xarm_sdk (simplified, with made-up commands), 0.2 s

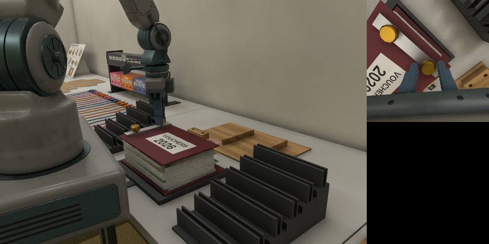R 375 226 119, 0 0 -100, 55 84 0, 33. Base. Camera 73 -509 364, 43 85 -31, 88 -47 -5
arm.set_servo_cartesian([375.4, 225.8, 118.9, -179.9, 0.1, 146.8])
arm.set_gripper_position(254)
base.move(0.0, 0.0, 0.0)

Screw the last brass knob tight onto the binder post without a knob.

arm.set_servo_cartesian([375.4, 226.0, 118.8, -179.8, 0.1, 174.3])
